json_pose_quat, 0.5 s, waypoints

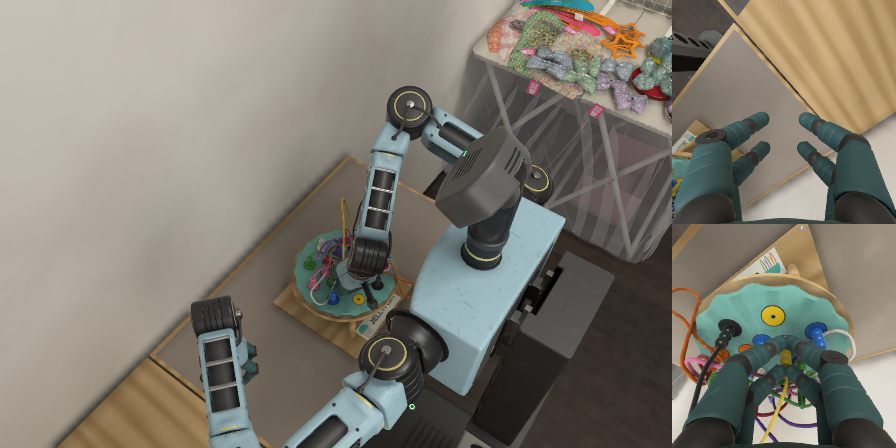R 321 -8 162, 30 -18 -94, 50 86 0, 0, tips 19 -3 132, 19 7 133, -19 9 132, -19 -5 133. L 362 337 230, 0 0 -100, 68 73 0, 30, tips 18 23 131, 19 -23 131, -19 -23 131, -19 23 131. Base. Camera -99 628 1360, 36 -50 -79, -81 -59 0
{"right": {"position": [0.321, -0.008, 0.162], "rotation": [0.171, 0.256, 0.950, -0.046], "gripper": 0.000, "thumb": [0.019, -0.003, 0.132], "index": [0.019, 0.007, 0.133], "middle": [-0.019, 0.009, 0.132], "ring": [-0.019, -0.005, 0.133]}, "left": {"position": [0.362, 0.337, 0.230], "rotation": [0.000, -0.366, -0.931, 0.000], "gripper": 0.030, "thumb": [0.018, 0.023, 0.131], "index": [0.019, -0.023, 0.131], "middle": [-0.019, -0.023, 0.131], "ring": [-0.019, 0.023, 0.131]}, "base": [0.000, 0.000, 0.000]}

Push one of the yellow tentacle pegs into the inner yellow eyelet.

{"right": {"position": [0.318, -0.007, 0.163], "rotation": [0.085, 0.259, 0.962, -0.023], "thumb": [0.019, 0.007, 0.128], "index": [0.019, -0.008, 0.126], "middle": [-0.019, -0.004, 0.126], "ring": [-0.019, 0.009, 0.126]}, "left": {"position": [0.363, 0.338, 0.230]}}
